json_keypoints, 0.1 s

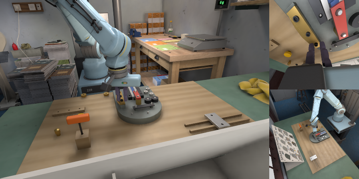R 529 94 76, 0 0 -100, 32 95 0, 15. Camera 1021 46 349, -88 19 -44, 23 97 -4
{"arm": {"points": [528.8, 94.1, 195.7, 523.0, 77.6, 75.7, 534.3, 110.3, 75.6]}}

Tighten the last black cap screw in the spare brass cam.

{"arm": {"points": [528.6, 94.2, 195.6, 525.3, 84.6, 75.6, 531.8, 103.5, 75.6]}}
